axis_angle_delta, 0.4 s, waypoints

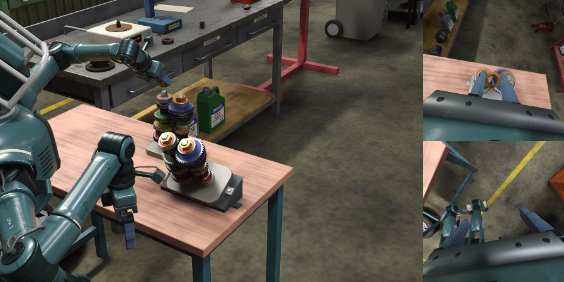R 279 -348 224, -1 0 -100, 0 -100 0, 110. L 552 348 288, 60 39 -70, 55 -84 1, 31. Base. Camera 150 -1395 985, 27 84 -46, 95 -32 -2

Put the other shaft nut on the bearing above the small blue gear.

right position: 0.0 0.0 0.0; rotation: 0.03 -1.00 -0.08 0.4
left position: 0.2 3.0 -2.2; rotation: 0.00 0.00 1.00 1.0; gripper: 0.0
base: 0.0 0.0 0.0
